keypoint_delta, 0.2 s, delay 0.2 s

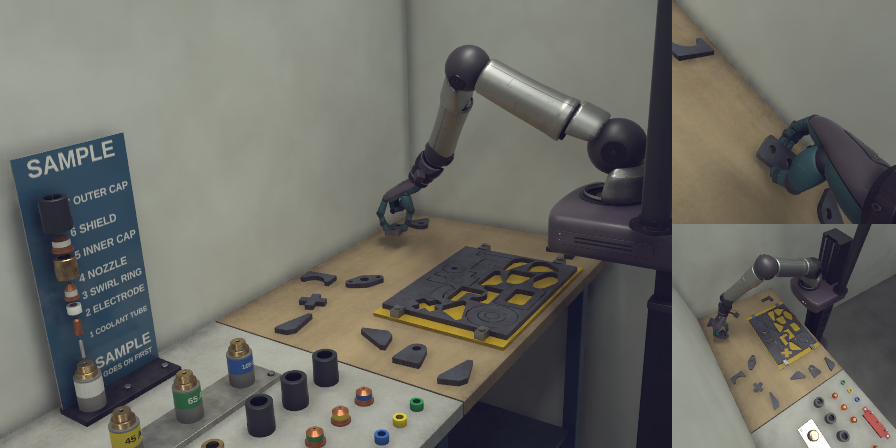R 127 664 1873, -1 100 0, -94 -1 35, 36, tips 16 26 124, 23 77 125, 6 76 126, -10 40 58, -22 41 53. Base. Camera 723, -2 33 94, 100 6 0

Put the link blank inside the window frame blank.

R540499432490500522513501472t502531488i499487498m499478493r499502498l500501498 B500500500
